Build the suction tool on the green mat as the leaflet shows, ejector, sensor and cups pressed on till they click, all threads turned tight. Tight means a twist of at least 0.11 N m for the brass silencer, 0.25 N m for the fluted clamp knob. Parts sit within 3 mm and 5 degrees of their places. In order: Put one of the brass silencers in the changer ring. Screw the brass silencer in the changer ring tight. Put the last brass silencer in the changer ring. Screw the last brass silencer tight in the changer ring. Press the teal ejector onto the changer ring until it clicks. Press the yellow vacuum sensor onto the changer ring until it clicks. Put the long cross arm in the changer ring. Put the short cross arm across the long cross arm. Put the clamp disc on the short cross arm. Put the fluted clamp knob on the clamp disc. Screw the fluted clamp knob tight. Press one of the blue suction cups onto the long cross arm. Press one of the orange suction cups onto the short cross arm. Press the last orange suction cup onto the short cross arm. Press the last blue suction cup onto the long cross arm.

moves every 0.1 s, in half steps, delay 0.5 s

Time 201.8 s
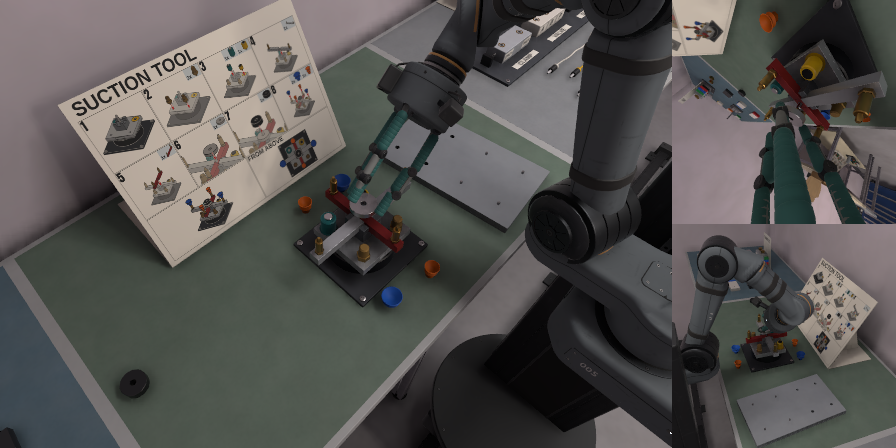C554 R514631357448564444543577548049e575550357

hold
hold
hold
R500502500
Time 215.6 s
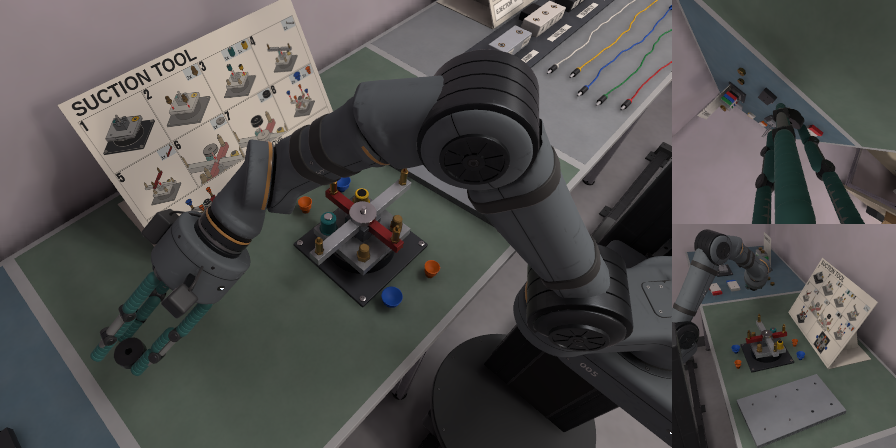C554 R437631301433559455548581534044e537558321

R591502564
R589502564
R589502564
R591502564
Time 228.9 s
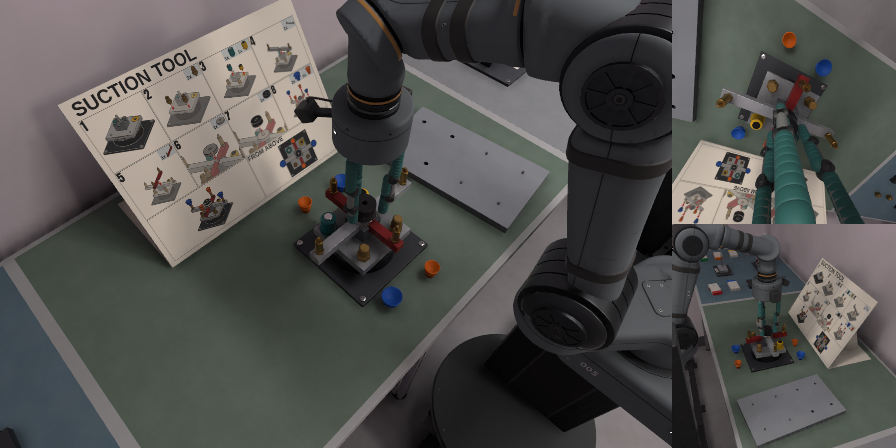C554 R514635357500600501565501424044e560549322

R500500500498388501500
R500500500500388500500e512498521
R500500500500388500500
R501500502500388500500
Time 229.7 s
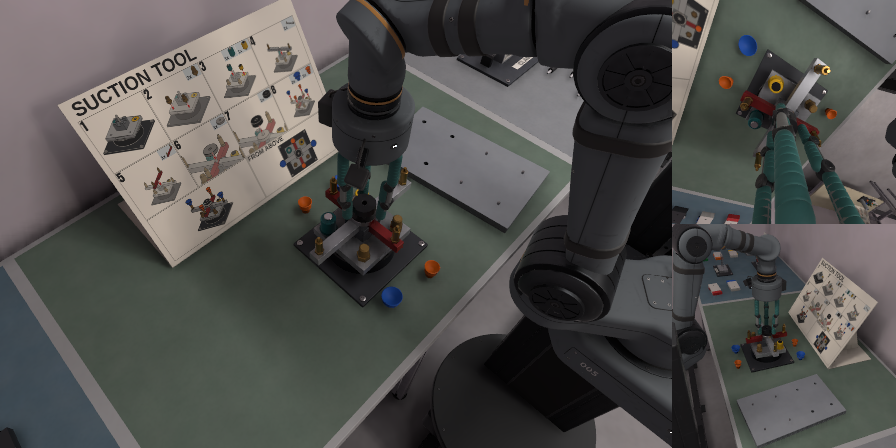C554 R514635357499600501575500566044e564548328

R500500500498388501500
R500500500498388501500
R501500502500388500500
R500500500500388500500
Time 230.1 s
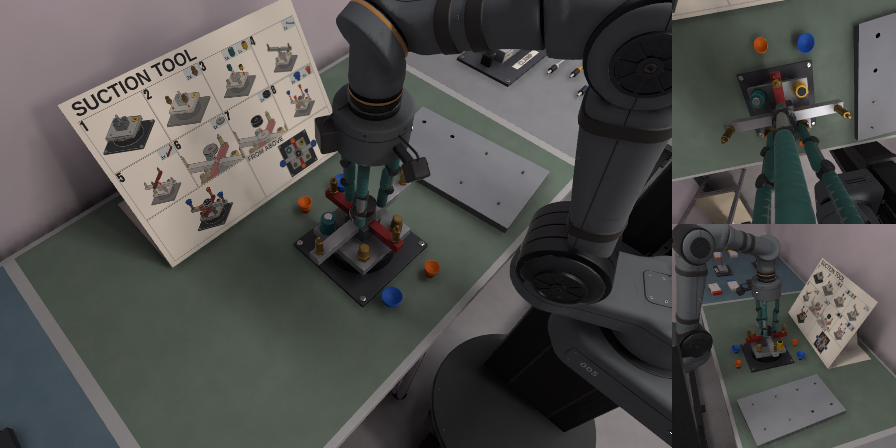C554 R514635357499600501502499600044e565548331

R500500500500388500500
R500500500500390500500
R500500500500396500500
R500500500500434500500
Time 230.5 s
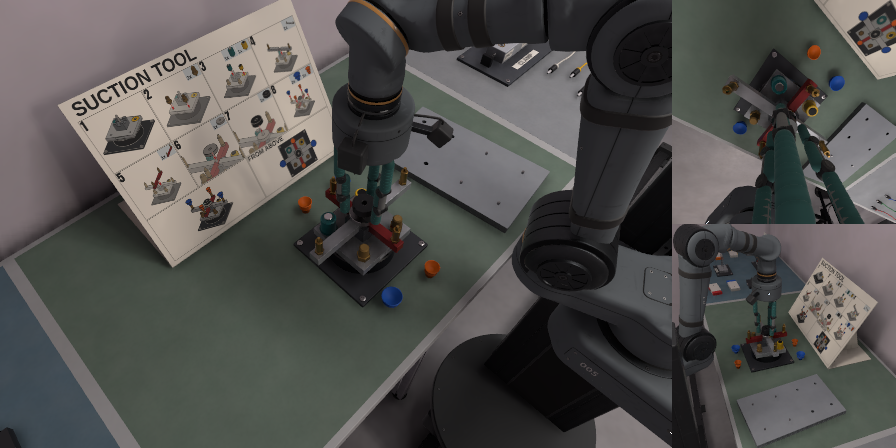C554 R515635357499600500426499568044e567548335

hold
hold
hold
R500500500500500500486
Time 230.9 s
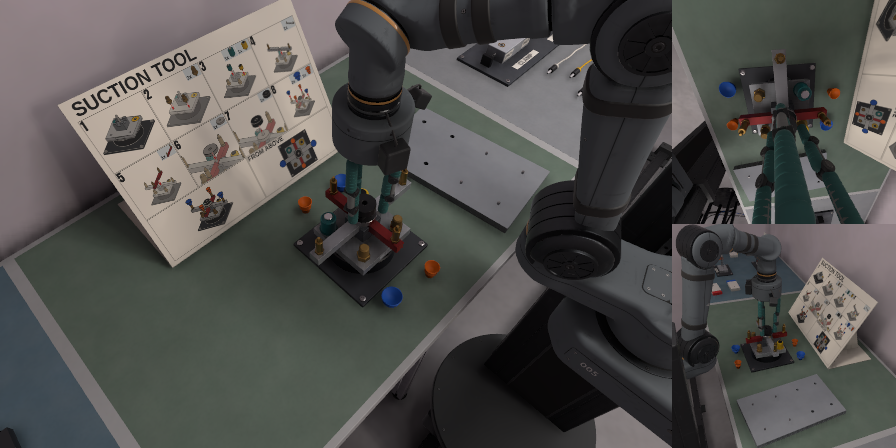C554 R514635357499600501402500482044e568548338

hold
hold
hold
hold
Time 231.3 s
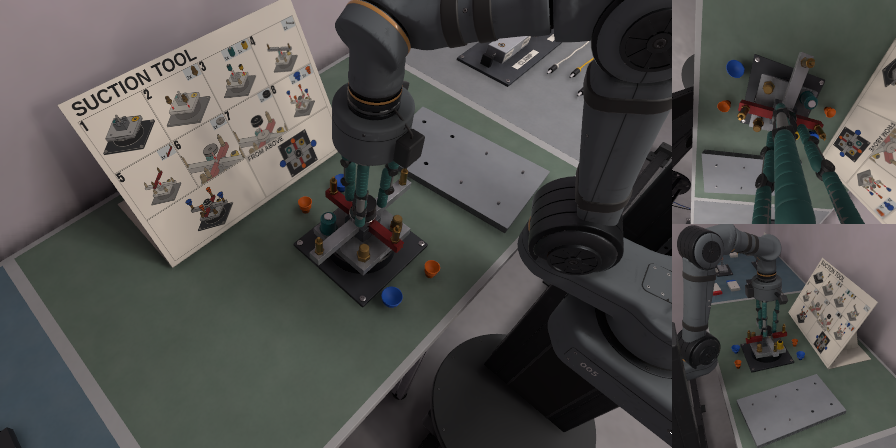C554 R514635357499600501404500473044e568548338

hold
R500500500500508500500
R500500500500550500500
R500500500500592500500
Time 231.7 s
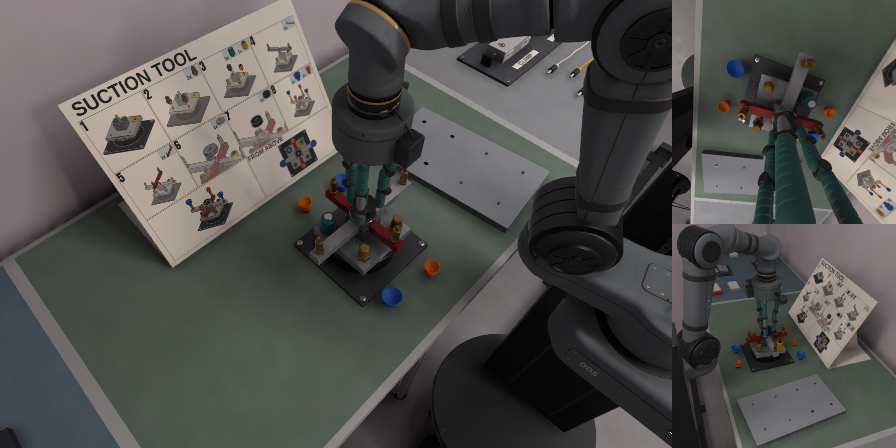C554 R514635357499600501404500472035e568548338

R500500500500612500500
R500500500500616500500
R500500500500618500500
R500500500500618500500
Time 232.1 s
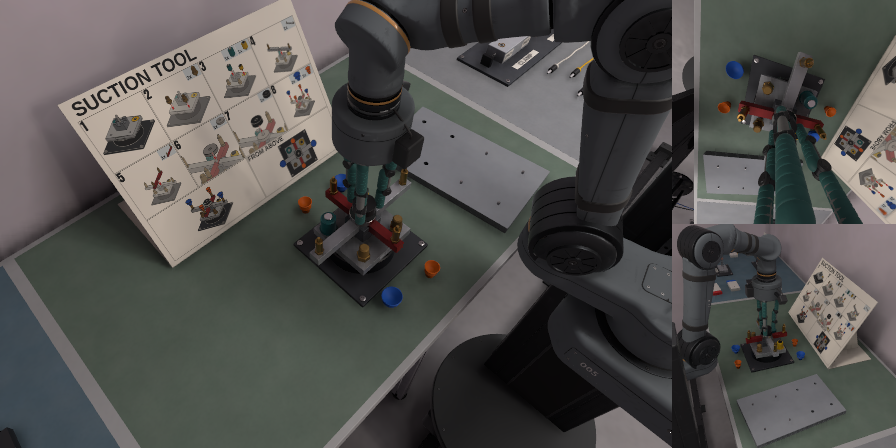C554 R514635357499600501401499487035e568548338

R500500500500616500500
R500500500500616500500
R500500500500618500500
R498500501501618502500
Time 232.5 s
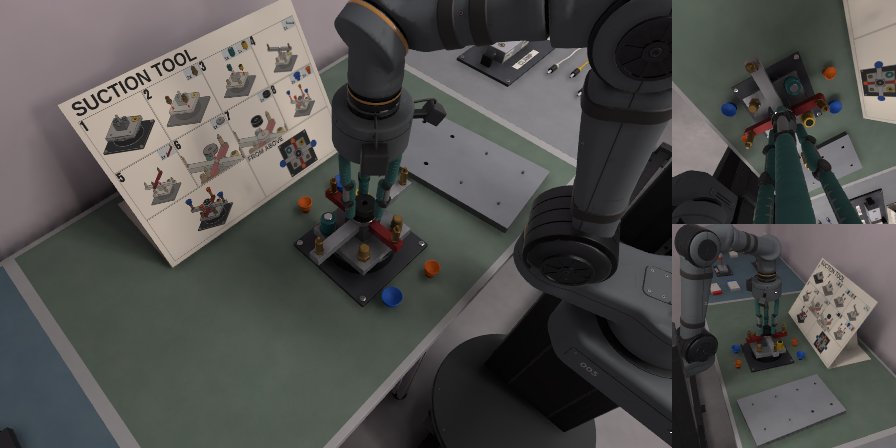C554 R514635357500600501425499567035e566548334

R498498501501616502500
R498498501500616500500
R498498501501616502500
R498498501501616502500
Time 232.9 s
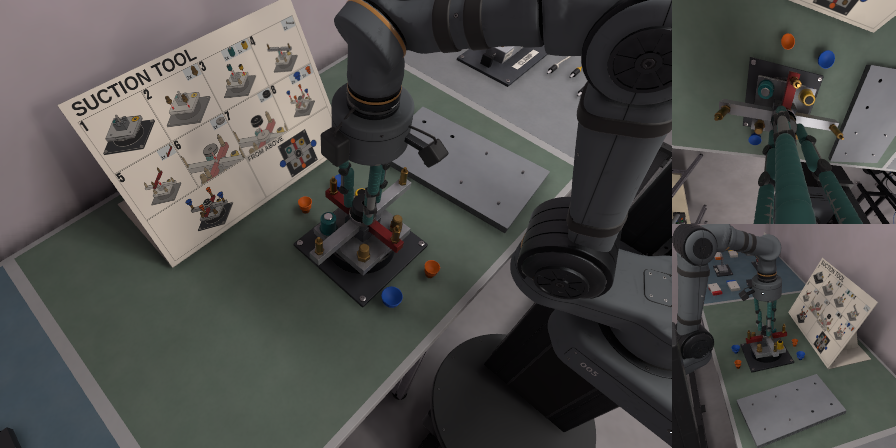C554 R515635357500600501515499599035e564548330

R498498501500616500500
R498498501500618500500
R498498501501618502500
R498498501500616500500
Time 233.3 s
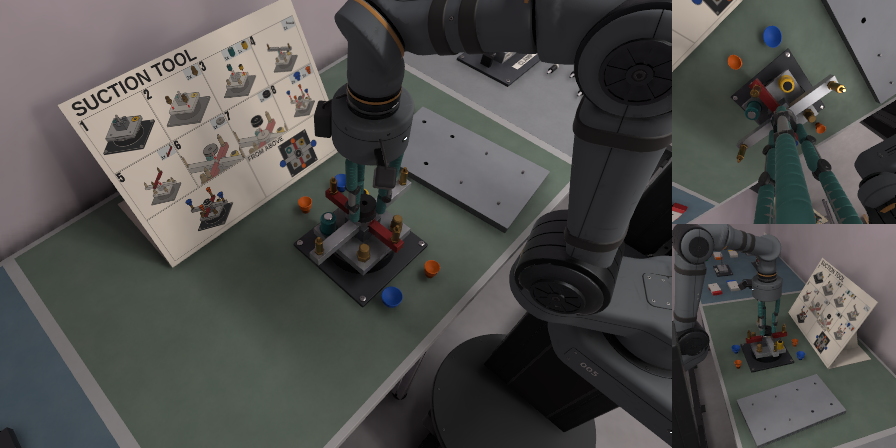C554 R515635357500600500585500553035e563548327

R499498502500616500500
R499498502502616499500
R499498502502616499500
R499498502500618500500
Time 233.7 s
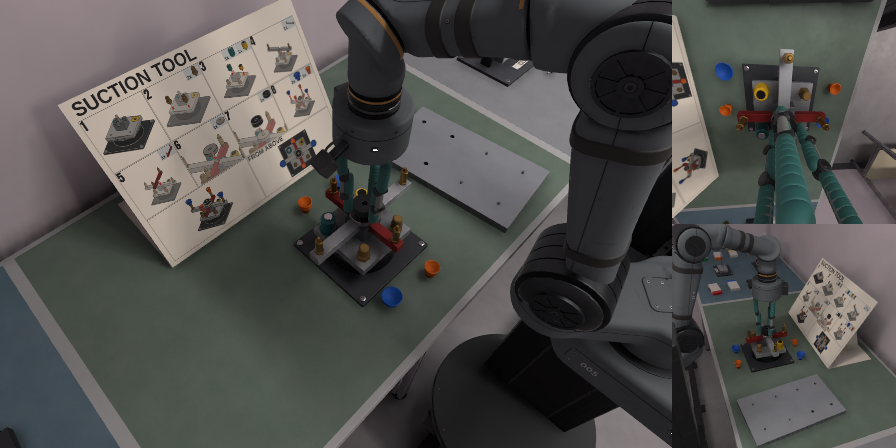C554 R515635357500600500598500479035e561549324

R499498502500618500500
R499498502502608499500
R499498502502568499500
hold
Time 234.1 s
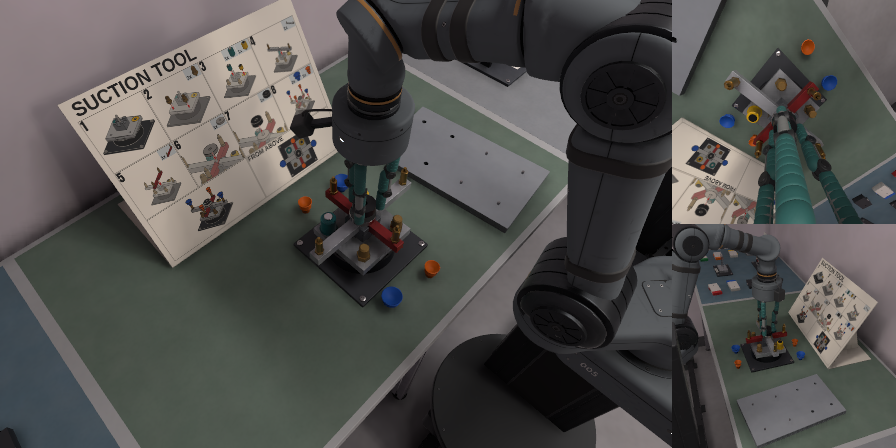C554 R515635357500600500547500412035e559549321

R501498502500504500500
hold
R501498502500500500510
R501498502500498500509
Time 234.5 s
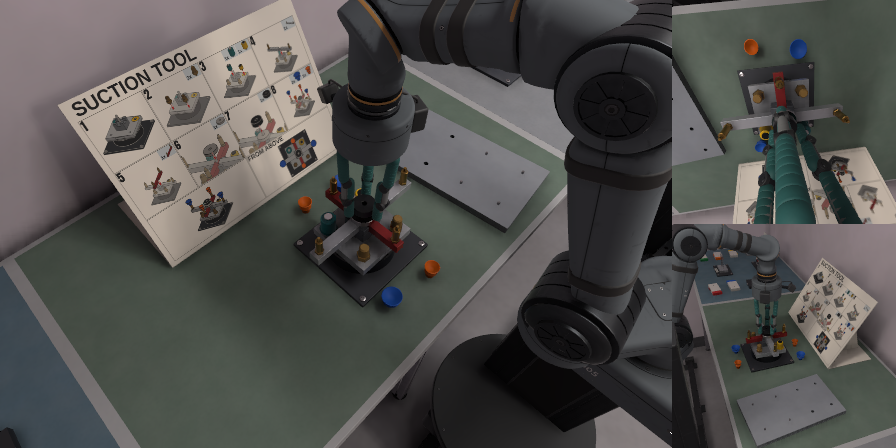C554 R514635357499600500476500403035e558550320

hold
hold
R499502498500492500500
R500500500500452500500
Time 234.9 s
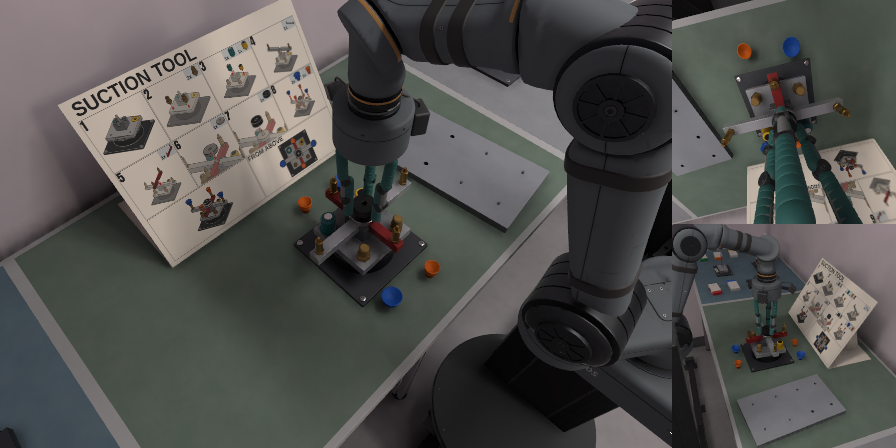C554 R514635357499600500474500404040e558550319

R500500500500408500500e508494512
R500500500500386500500
R500500500500384500500
R500500500500384500500
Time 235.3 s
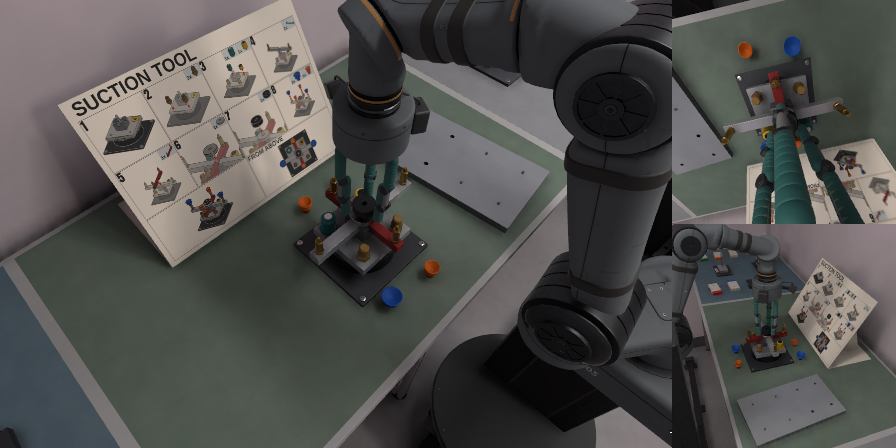C554 R514635357499600500476500403044e558550320

R500500500500382500500
R500500500500382500500
R500500500500384500500
R500500500500384500500
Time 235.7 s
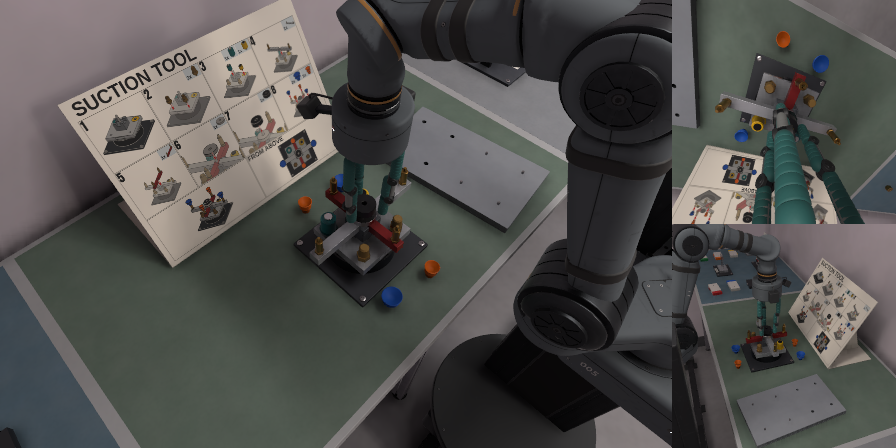C554 R514635357500600500550501414044e559549322

R500500500498384501500
R500500500498384501500
R500500500500384500500e512498521
R500498500500384500500
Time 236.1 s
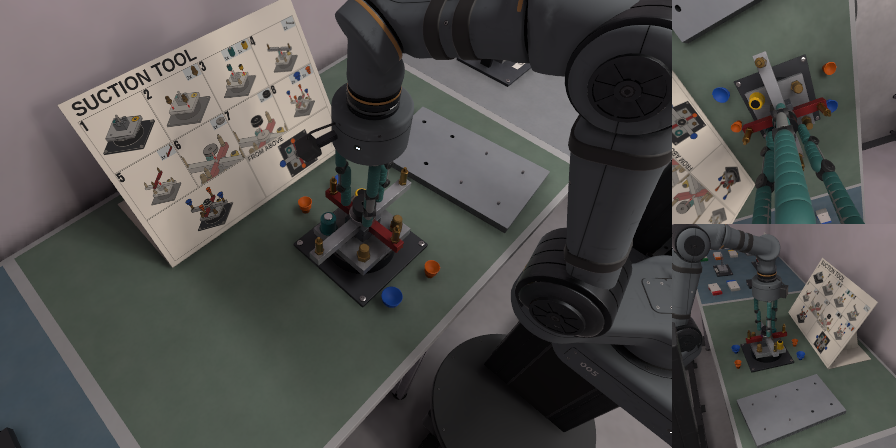C554 R514635357500600501599500484044e561548324

R501500502500384500500
R500500500500384500500
R500500500500382500500
R500500500499382498500
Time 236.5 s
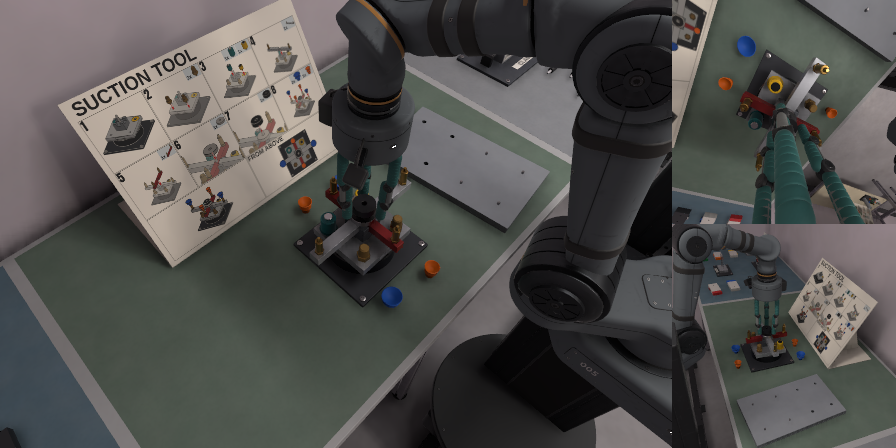C554 R514635357499600501576500565044e563548327

R500500500499384498500
R500500500500384500500
R500500500498384501500
R500500500498384501500
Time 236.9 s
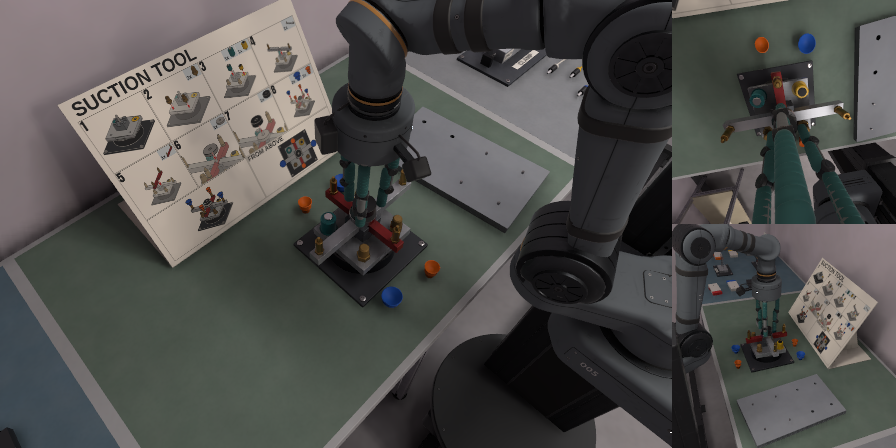C554 R514635357499600501498499600044e565548331

R500500500500384500500
R500500500500384500500
R500500500500392500500
R501500502500432500500
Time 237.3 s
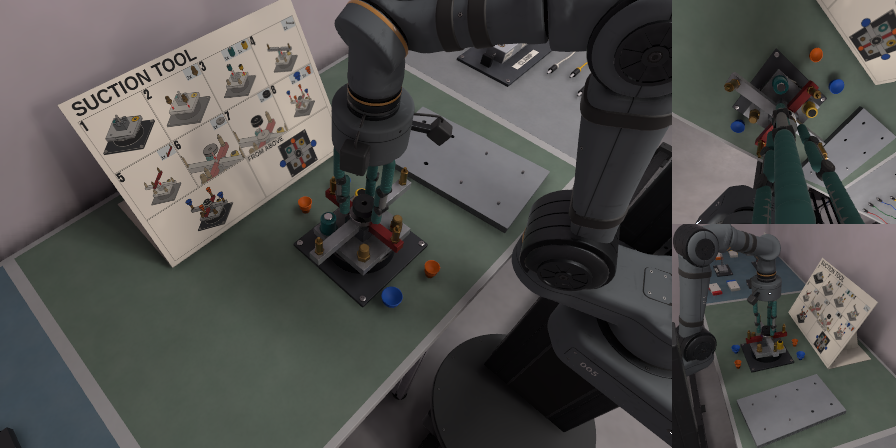C554 R514635357499600501422499563044e567548334

R500500500500474500500
hold
hold
R501500502500502500486
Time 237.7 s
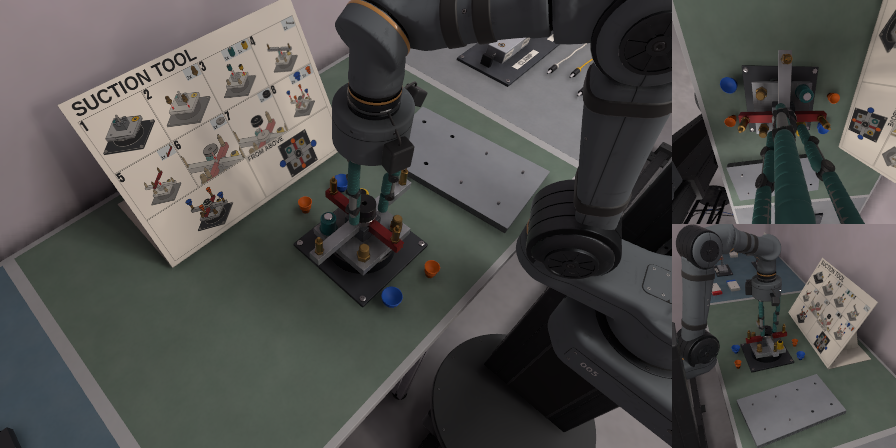C554 R514635357499600501403499477044e568548338

hold
hold
hold
hold
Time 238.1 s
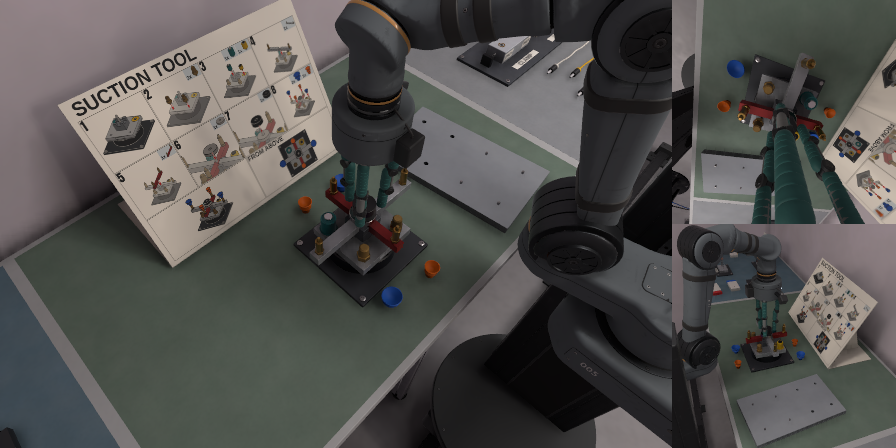C554 R514635357499600501404499472044e568548338

hold
R500500500500508500500
R500500500500548500500
R500500500500592500500
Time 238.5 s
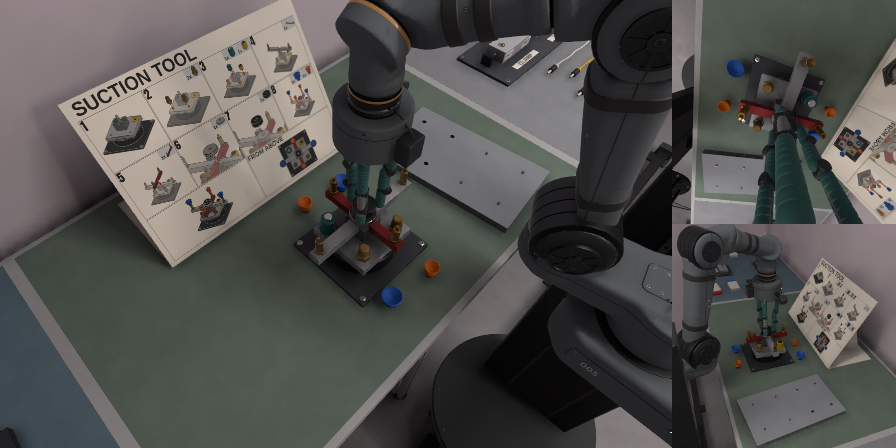C554 R515635358499600501404500472035e568548338

R500500500500614500500
R498500501500616500500
R498500501500616500500
R498500501500618500500
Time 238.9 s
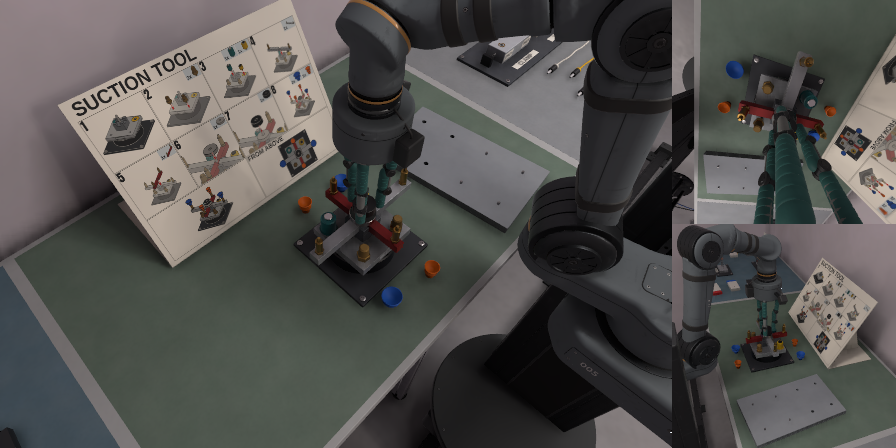C554 R515635358499600501401499487035e568548338

R498500501500618500500
R498500501500616500500
R498500501500616500500
R498500501500616500500
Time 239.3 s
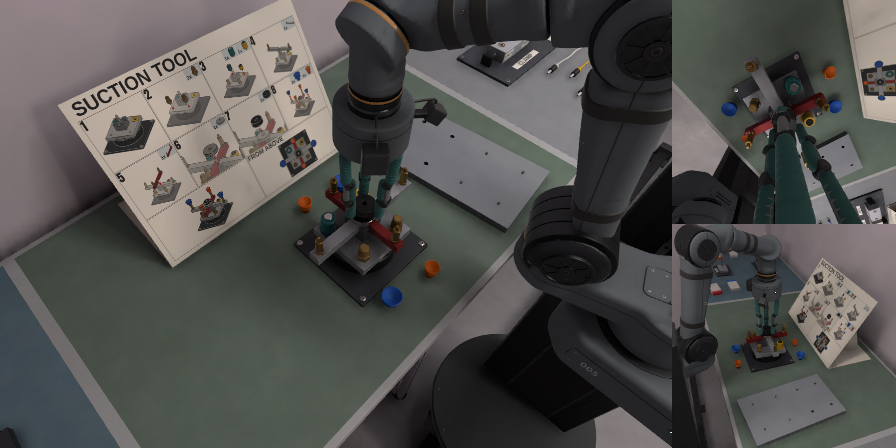C554 R515635357500600501425499566035e567548334

R498500501501616502500
R498500501501618502500
R499500502500618500500
R499500502500616500500
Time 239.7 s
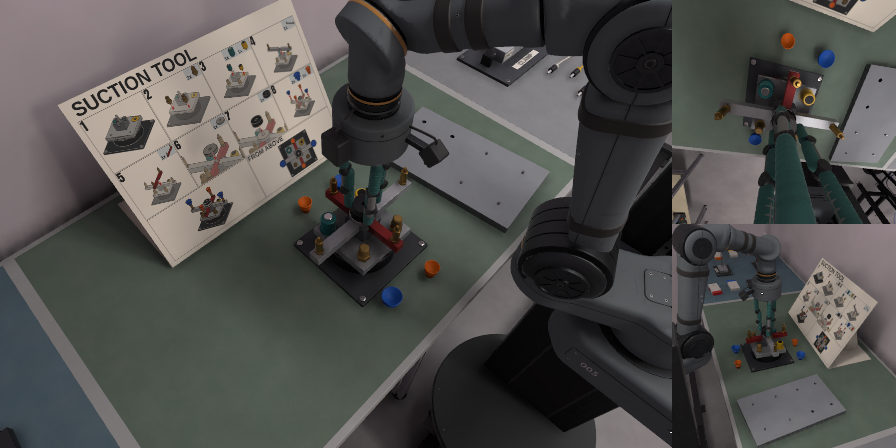C554 R515635357500600501503499600035e565548330

R499500502501616502500
R499500502501618502500
R499500502500616500500
R499500502500616500500
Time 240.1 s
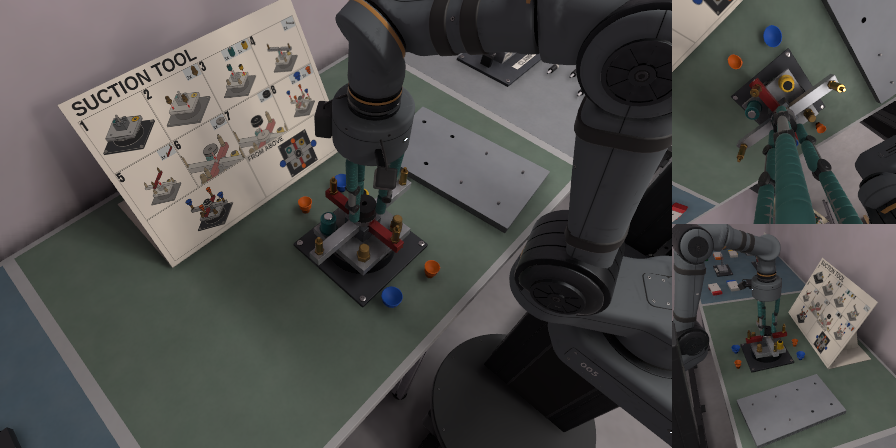C554 R515635357500600500579500561035e562548327

R499500502500618500500
R501500502500618500500
R501500502500616500500
R501500502500616500500
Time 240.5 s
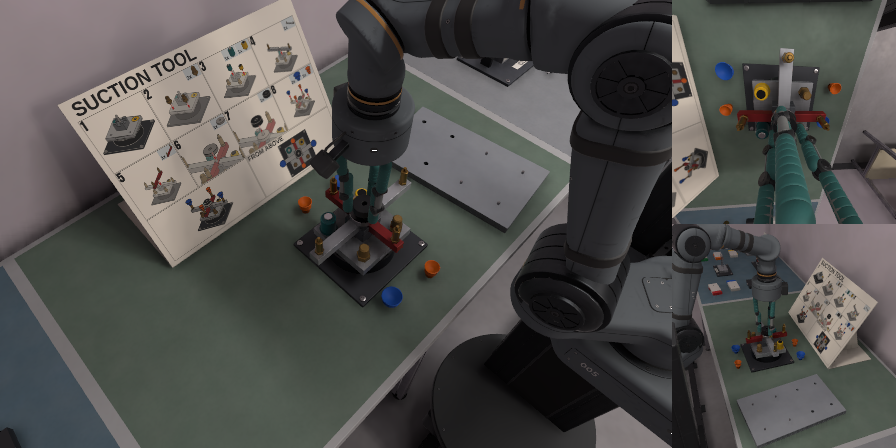C554 R514635357500600500598500479035e560549324

R501500502500616500500
R501500502500608500500
R501500502500568500500
R501498502500526500500
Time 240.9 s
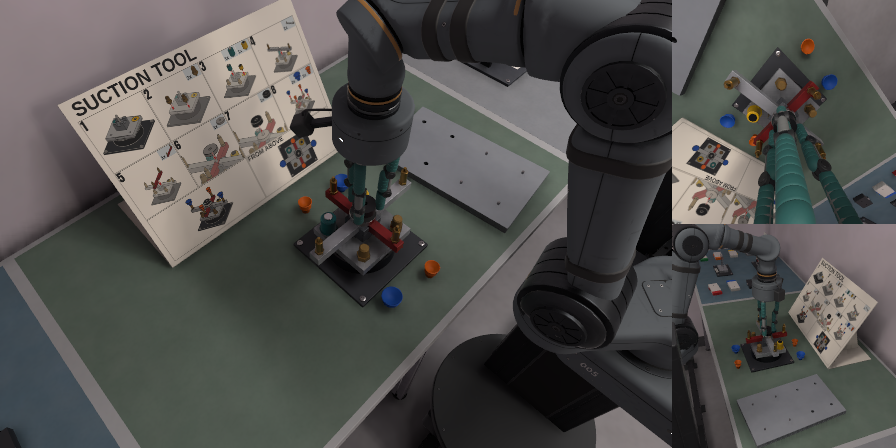C554 R514635357499600500546500411035e559549321

hold
hold
R500498500500498500510
R500498500500498500509
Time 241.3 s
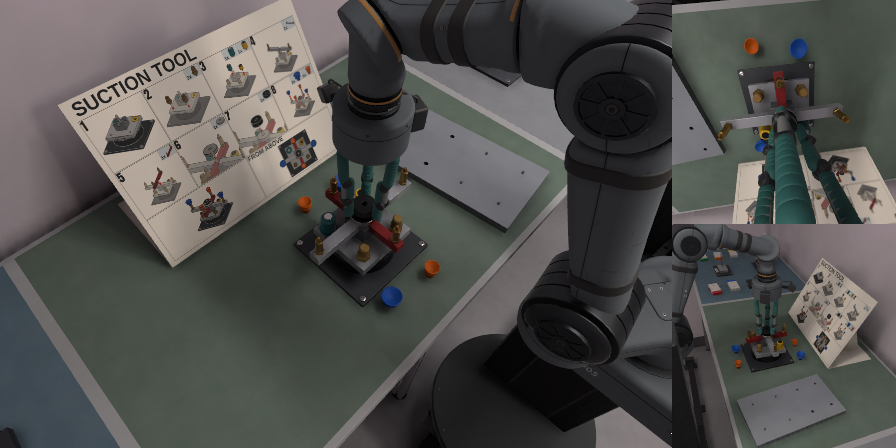C554 R514635357499600500476500403035e558550320

R500500500
hold
R500500500500492500500
R500500500500452500500
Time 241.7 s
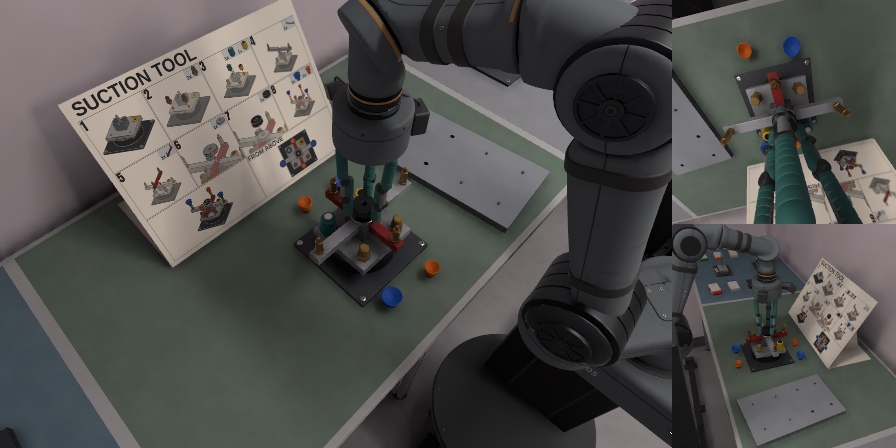C554 R514635357499600501474500403039e558550319

R500500500500408500500e508496512
R500500500500388500500
R500500500500384500500
R499500498500382500500
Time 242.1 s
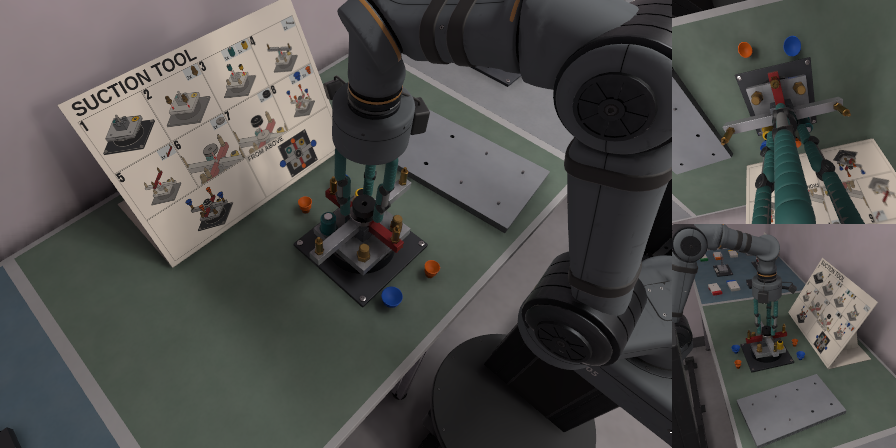C554 R514635358499600501477500403044e558550320

R499500498500382500500
R500500500500384500500
R500500500500384500500
R502500499500384500500
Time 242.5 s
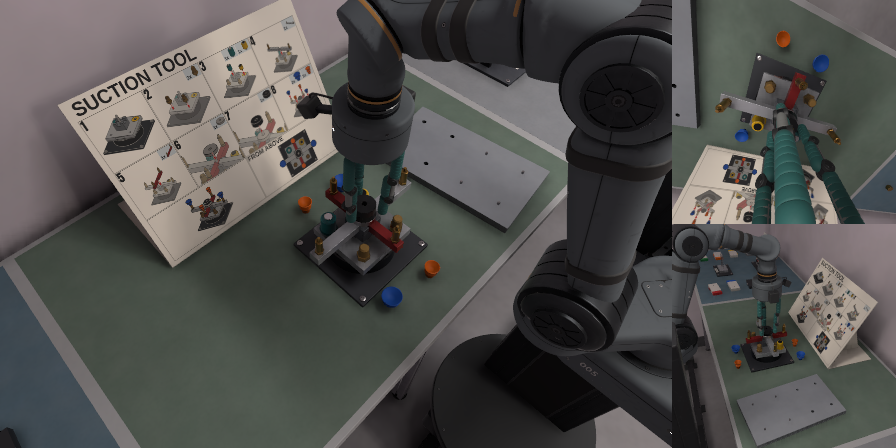C554 R514635358499600501550501413044e560549322

R500500500500384500500
R501500502500384500500
R501500502499384498500e511498524
R500500500499382498500
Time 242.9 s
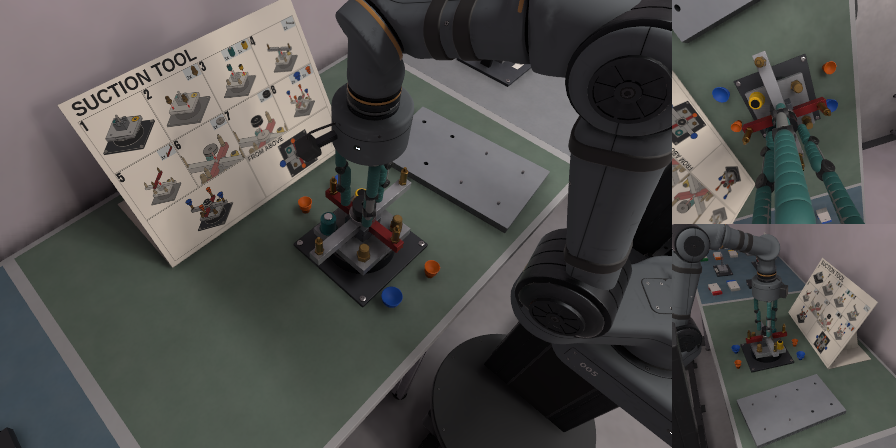C554 R514635357499600501600501494044e561549324

R500500500498382501500
R500500500498384501500
R500500500500384500500
R500500500500384500500
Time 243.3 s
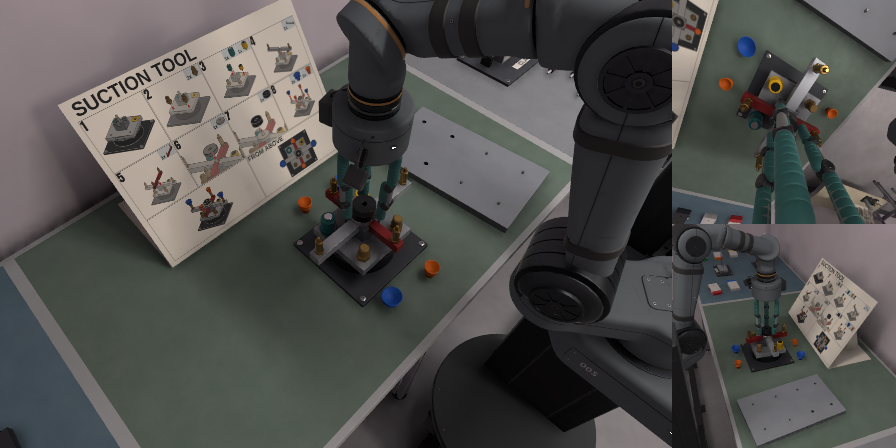C554 R514635357500600501576499565044e563548327

R500500500500384500500
R500500500499384498500
R500500500499384498500
R500500500500384500500
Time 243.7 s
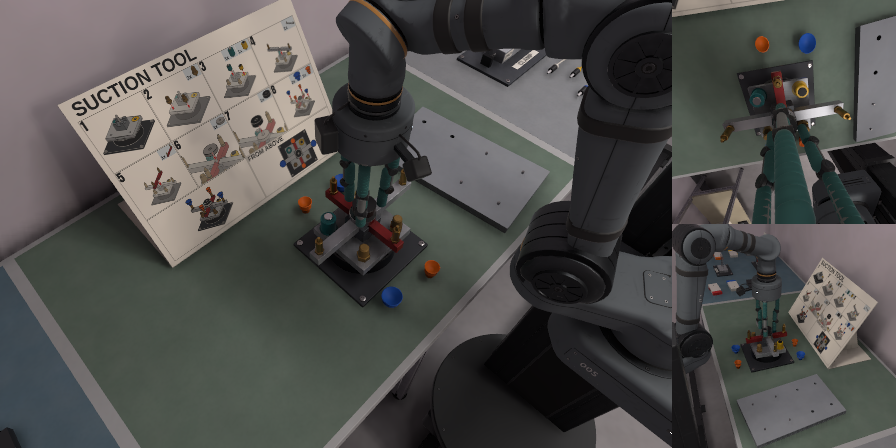C554 R514635357499600501498499600044e565548331

R500500500498384501500
R500500500500384500500
R498500501500390500500
R500500500500432500500
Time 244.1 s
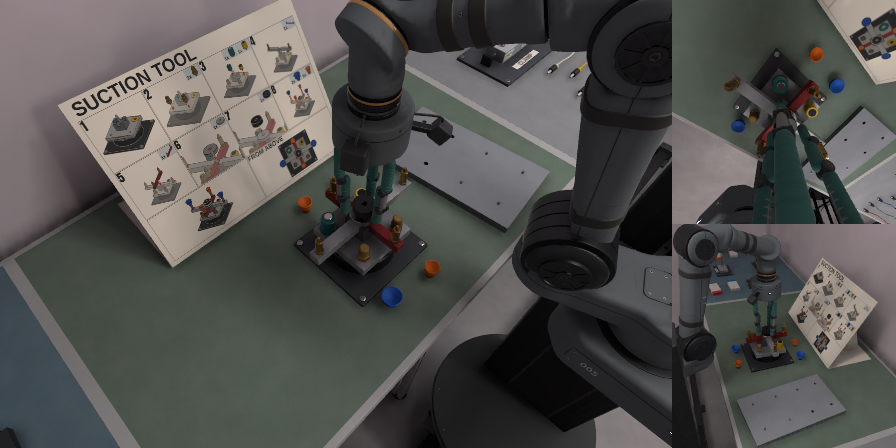C554 R514635357500600501416499554044e567548334

R500500500500476500500
R500500500
hold
R500500500500502500486
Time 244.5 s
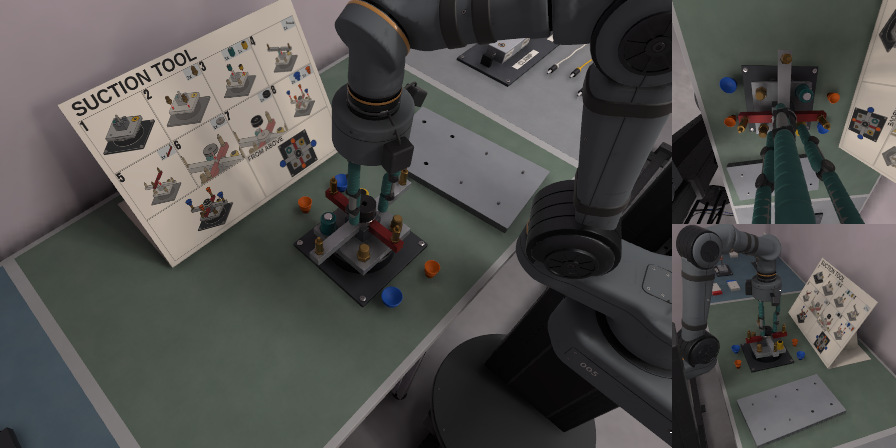C554 R514635357499600501402500483044e568548338

hold
hold
hold
hold
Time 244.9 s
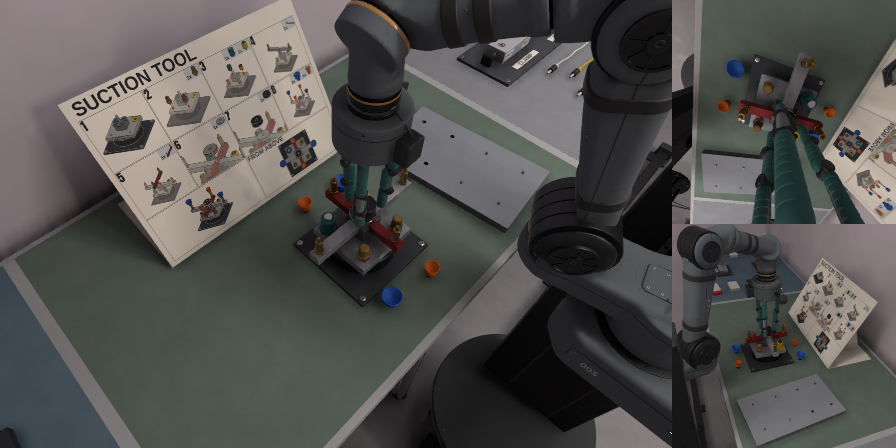C554 R514635357499600501404500472044e568548338

hold
R498500501500508500500
R498500501500548500500
R498500501500592500500
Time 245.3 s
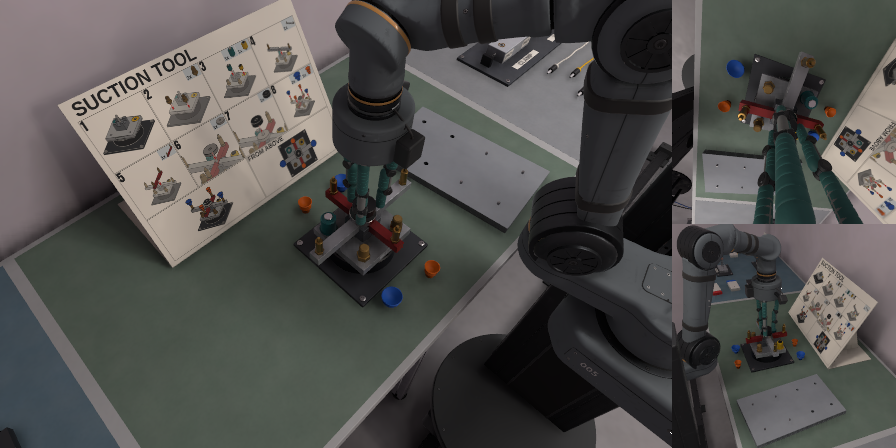C554 R515635357500600501404500473035e568548338

R498500501500614500500
R498500501500618500500
R498500501501618502500
R499500502501618502500
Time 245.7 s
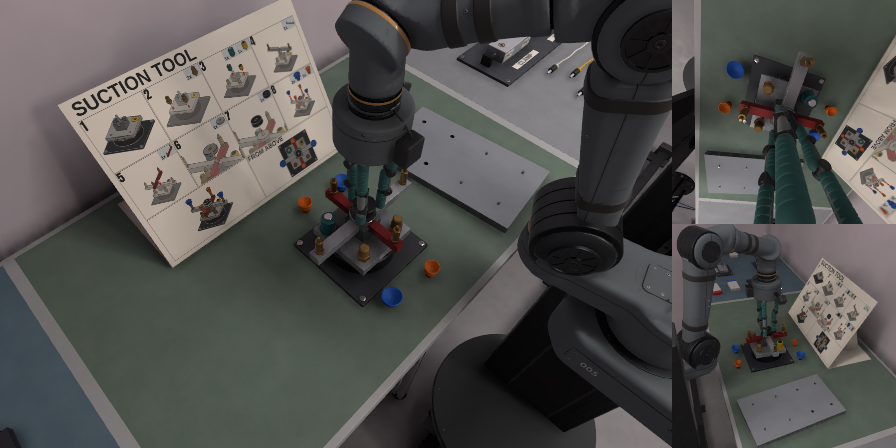C554 R515635357500600501401500487035e568548338

R499500502500616500500
R499500502500616500500
R499498502501618502500
R499498502500618500500
